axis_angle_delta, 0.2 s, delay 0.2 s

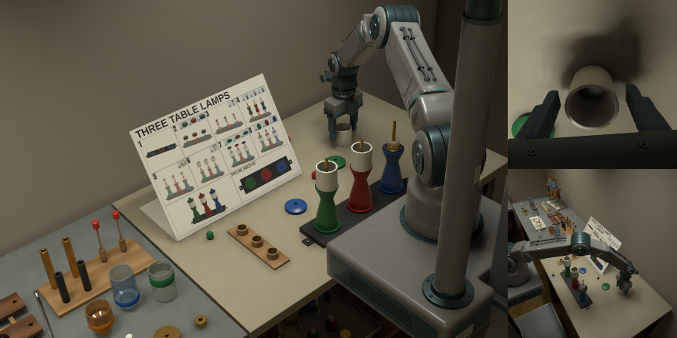R 637 -291 822, 1 1 -100, -2 -100 -1, 71. Base. Camera -582 909 1899, 67 -47 -57, -62 -78 -7

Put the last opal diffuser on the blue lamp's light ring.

position: 0.0 0.0 -0.3
base: 0.0 0.0 0.0
